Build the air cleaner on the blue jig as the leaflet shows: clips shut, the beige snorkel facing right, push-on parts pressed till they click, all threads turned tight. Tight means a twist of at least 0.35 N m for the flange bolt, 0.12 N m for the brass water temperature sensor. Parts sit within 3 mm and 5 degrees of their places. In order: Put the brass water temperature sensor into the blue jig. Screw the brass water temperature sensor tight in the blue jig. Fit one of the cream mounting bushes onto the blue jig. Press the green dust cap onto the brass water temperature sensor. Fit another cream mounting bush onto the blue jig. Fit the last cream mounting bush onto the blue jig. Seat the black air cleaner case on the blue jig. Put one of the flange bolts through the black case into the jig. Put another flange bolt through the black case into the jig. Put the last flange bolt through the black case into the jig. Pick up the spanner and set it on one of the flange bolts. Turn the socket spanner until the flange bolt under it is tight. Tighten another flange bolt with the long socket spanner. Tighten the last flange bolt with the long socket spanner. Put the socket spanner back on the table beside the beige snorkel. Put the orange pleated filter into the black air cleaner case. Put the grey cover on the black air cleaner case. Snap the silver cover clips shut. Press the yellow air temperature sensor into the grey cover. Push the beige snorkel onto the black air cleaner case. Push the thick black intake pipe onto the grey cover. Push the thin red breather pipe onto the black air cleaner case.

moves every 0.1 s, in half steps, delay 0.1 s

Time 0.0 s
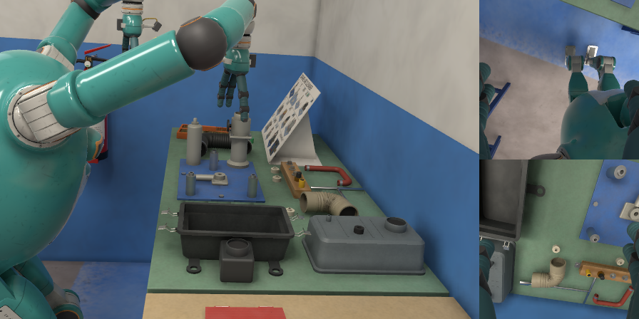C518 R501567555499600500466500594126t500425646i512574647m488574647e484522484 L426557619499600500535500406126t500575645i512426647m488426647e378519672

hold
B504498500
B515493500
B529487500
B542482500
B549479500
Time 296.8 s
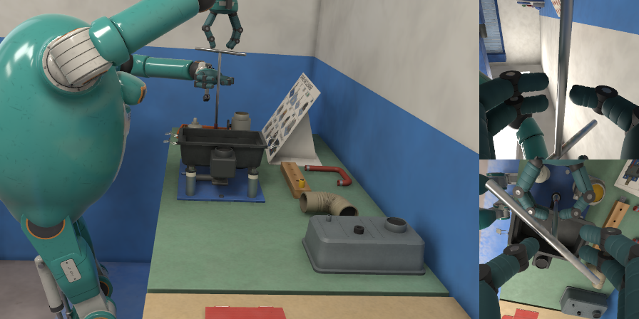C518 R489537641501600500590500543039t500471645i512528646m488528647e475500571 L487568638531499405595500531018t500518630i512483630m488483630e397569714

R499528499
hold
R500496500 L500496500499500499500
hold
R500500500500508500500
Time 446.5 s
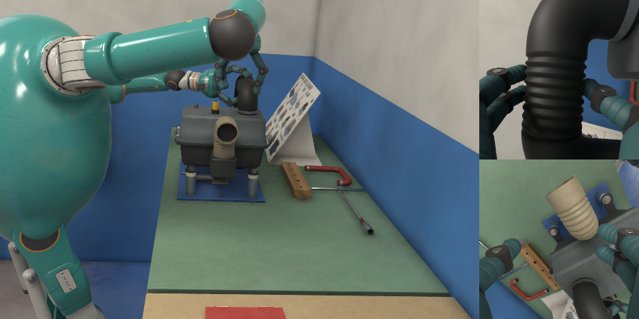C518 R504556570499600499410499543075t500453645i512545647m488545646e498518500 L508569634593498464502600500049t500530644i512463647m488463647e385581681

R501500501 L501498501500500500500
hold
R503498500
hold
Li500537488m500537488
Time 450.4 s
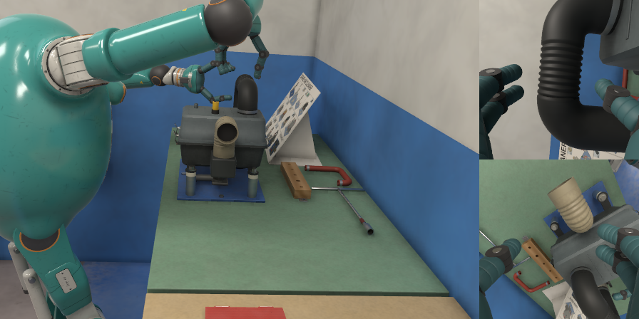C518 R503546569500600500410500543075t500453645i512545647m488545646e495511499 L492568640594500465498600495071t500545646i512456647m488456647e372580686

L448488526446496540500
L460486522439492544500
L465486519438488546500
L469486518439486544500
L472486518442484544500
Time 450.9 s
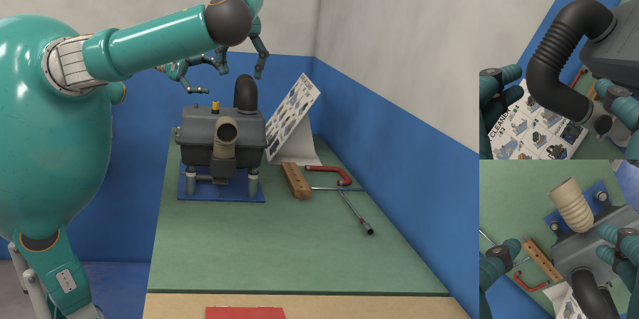C518 R504546569500600500410500543075t500453645i512545647m488545646e495511499 L481566646593517468468581450071t500545646i512456647m488456647e359576691

L471488519442480544500
L469488518442476544500
L469488518443472543500
L469486518445468541500
L471486519445466541500
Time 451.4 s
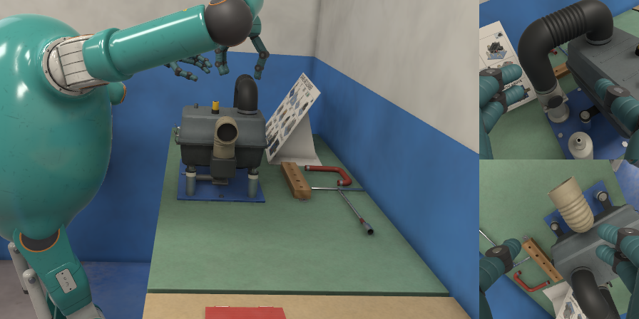C518 R504546569500600500410500543075t500453645i512545647m488545646e495511499 L471562652588540473463519409071t500545646i512456647m488456647e358572693

L471486519443466540500
L471488519446466540500
L471488519447464541500
L471486519449458540500
L471488516453454538500
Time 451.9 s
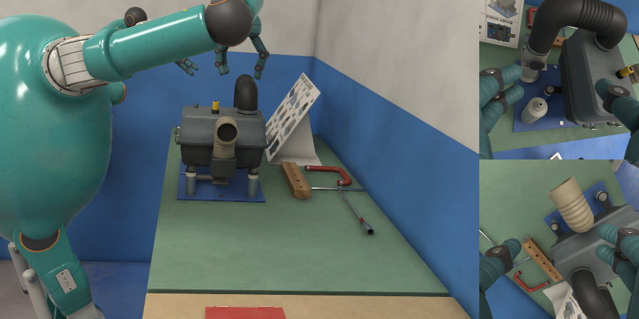C518 R504546569500600500410500543075t500453645i512545647m488545646e495511499 L463559658577559476499463407071t500545646i512456647m488456647e359564695

L469488518454450537500
L471488519457448537500
L471488519457448537500
L471488519457446537500
L469488518459444535500
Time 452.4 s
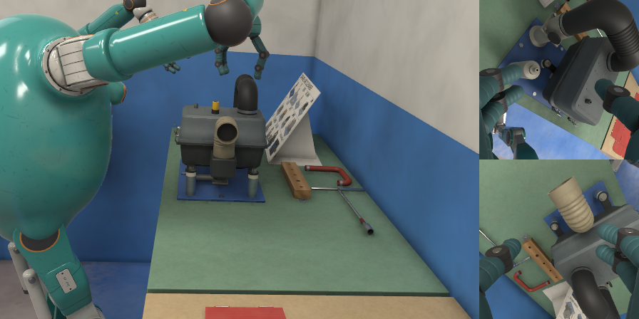C518 R504546569500600500410500543075t500453645i512545647m488545646e495511499 L454557663564575482555439443071t500545646i512456647m488456647e360555697

L471488516463442534500
L471488516466438534500
L472488518471436531500
L471488519474434530500
L471490519474436530500
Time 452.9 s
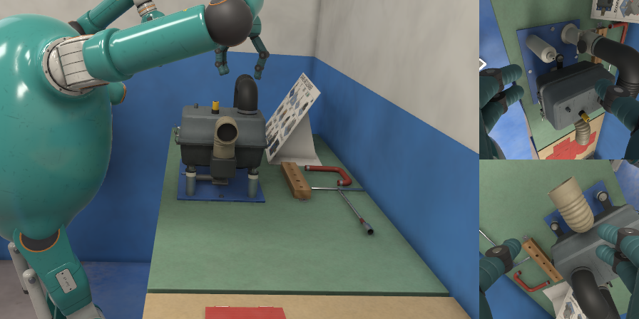C518 R504546569500600500410500543075t500453645i512545647m488545646e495511499 L446553668548587489588452504071t500545646i512456647m488456647e361545698

L471490519474434530500e496452499
L472488518477432530500e490442499
L471486516481432529500e487440496
R500500500 L471490516484432526500e489444495
L471488519488430524500e488446492
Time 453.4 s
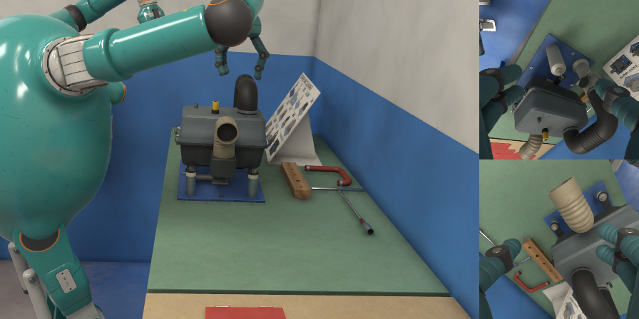C518 R504546569500600500410500543075t500453645i512545647m488545646e495512499 L437551673528596494574483565071t500545646i512456647m488456647e360531698

L471492519489428526500e493448490
L472486518494428524500e494450489
L472490518496426524500e497454489
L472490518498426523500e495454487
L472490518499430521500e498460487
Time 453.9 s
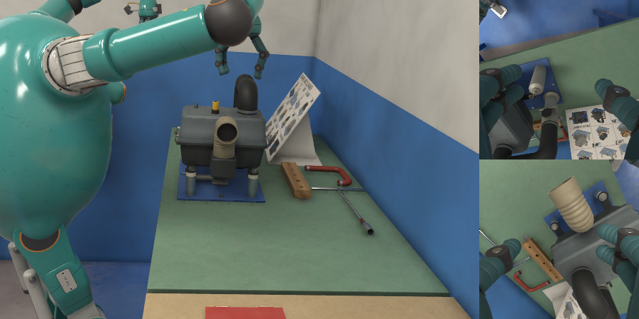C518 R504546569500600500410500543075t500453645i512545647m488545646e495511499 L429548678507600499517499599071t500545646i512456647m488456647e357518695

L482492510500458514500e500476492
L494498503500486506500
hold
hold
B501500501
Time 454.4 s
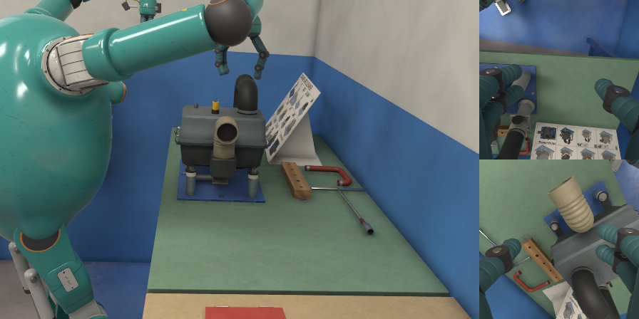C518 R504546569500600500410500543075t500453645i512545647m488545646e495511499 L426547680499600500491500600071t500545646i512456647m488456647e357512693

B507504506
B517511515
B530518525
B540524534
B547529541
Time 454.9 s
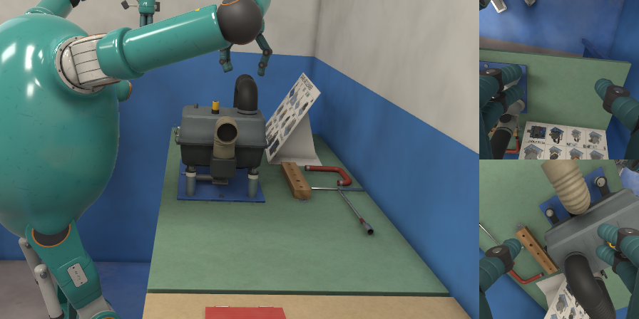C518 R507546584500600501407500538075t500453645i512545647m488545646e501511511 L423546691499600501485499599071t500545646i512456647m488456647e355512699

B550531544
B551531544
B547529541
B540525535
B530519527
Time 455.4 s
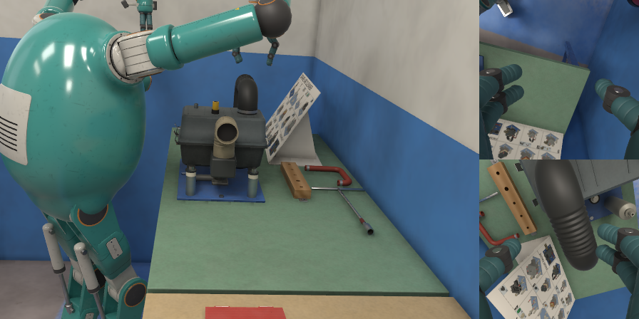C518 R514546635500600500403500522075t500453645i512545647m488545646e519511559 L414547727499600500470500595071t500545646i512456647m488456647e345512722

B519511517
L497496492
hold
hold
hold
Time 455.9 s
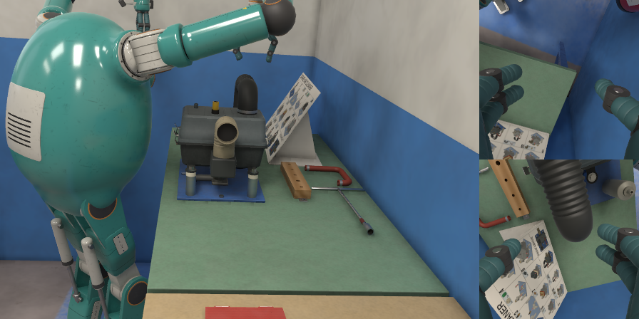C518 R514546646500600500402500518075t500453645i512545647m488545646e524511577 L410546734499600500466500594071t500545646i512456647m488456647e340512729

hold
hold
hold
hold
hold
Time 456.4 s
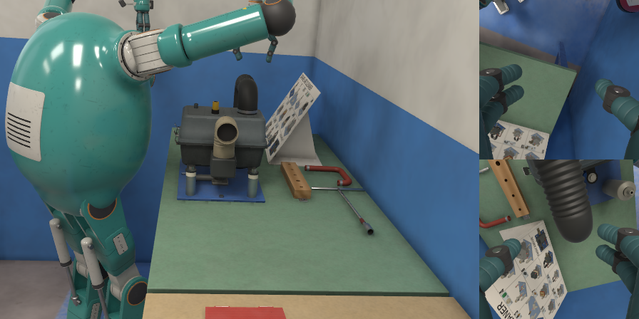C518 R514546646500600500402500518075t500453645i512545647m488545646e524511577 L410547734499600500466500594071t500545646i512456647m488456647e341512729

hold
R546512489503508497500t500506500i500495500m500495500
R593528477507516496500t500513500i500488500m500488500
R611536473508520494500t500513500i500488500m500488500
R611538473508520494500t500511500i500488500m500488500
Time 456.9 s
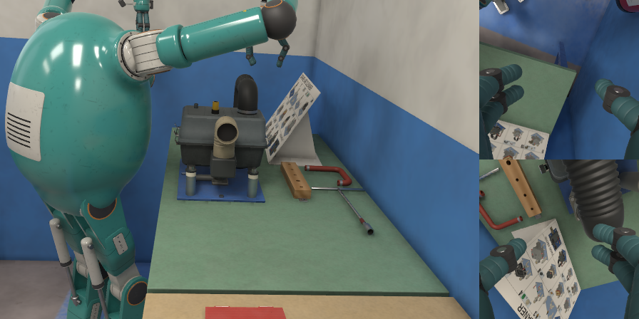C518 R527550643502600503403501526060t500461645i512538647m488538646e524513572 L410547734499600500466500594071t500545646i512456647m488456647e341512729

R610536474508520494500t500510499i500492499m500492499
R610536474508520494500t500502500i500497500m500498500
R610538474508520494500t500508499i500493499m500493499
R610538474508520494500t500520494i500483496m500484496
R611538475510520495500t500504500i500497500m500497500
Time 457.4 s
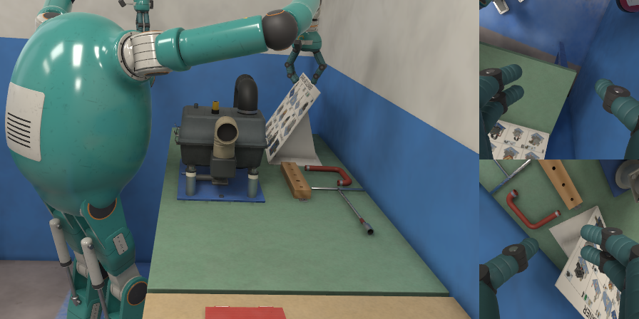C518 R557560636508599510410503544037t500473644i512527646m488527646e524519564 L410547734499600500466500594071t500545646i512456647m488456647e341512729

R611538475510520495500t500493502i500505501m500505501
R605542476508518494500
R598552477507516496500m500505501e508518521
R575576485506514497500
R549600491506510497500
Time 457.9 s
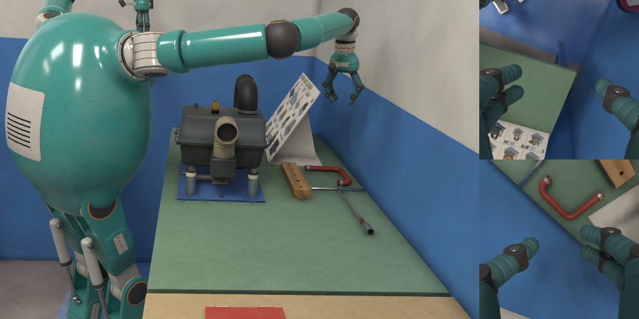C518 R586573629513598516419501559040t500471645i512528646m488529646e526524567 L410547734499600500466500594071t500545646i512456647m488456647e341512729

R532616495504506498500t500499500
R527616495503506497500
R524616498503504497500
R524614495504504498500
R520610497503504500500
